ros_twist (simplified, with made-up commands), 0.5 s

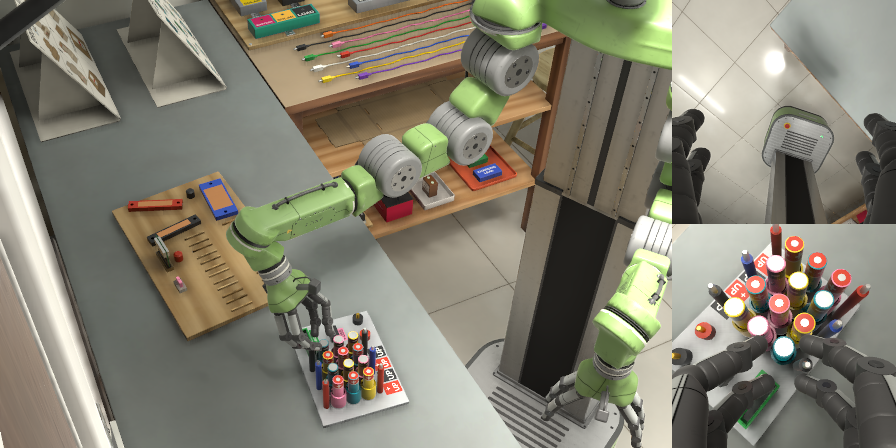R 606 -239 92, -5 53 -85, 99 13 3, 25, tips 19 -20 147, 18 21 147, -18 16 145, -18 -17 145. L 491 274 160, 0 0 -100, 31 -95 0, 126, tips 18 74 147, 18 -74 147, -18 -74 147, -18 74 147. Base. Camera 1392 463 1415, -55 -46 -70, -63 78 -1

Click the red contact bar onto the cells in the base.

right_twist: {linear: {x: -0.069, y: -0.111, z: 0.059}, angular: {x: -0.12, y: -0.03, z: 0.05}}
right_gripper: {position: 0.030}
right_thumb: {thumb_x: 0.000, thumb_y: -0.007, thumb_z: 0.000}
right_index: {index_x: 0.000, index_y: 0.006, index_z: 0.000}
right_middle: {middle_x: 0.000, middle_y: 0.009, middle_z: 0.001}
right_ring: {ring_x: 0.000, ring_y: -0.010, ring_z: 0.000}
left_twist: {linear: {x: 0.000, y: 0.000, z: 0.000}, angular: {x: 0.00, y: 0.00, z: 0.00}}
left_gripper: {position: 0.126}
left_thumb: {thumb_x: 0.000, thumb_y: 0.000, thumb_z: 0.000}
left_index: {index_x: 0.000, index_y: 0.000, index_z: 0.000}
left_middle: {middle_x: 0.000, middle_y: 0.000, middle_z: 0.000}
left_ring: {ring_x: 0.000, ring_y: 0.000, ring_z: 0.000}
cmd_vel: {linear: {x: 0.000, y: 0.000}, angular: {z: 0.000}}
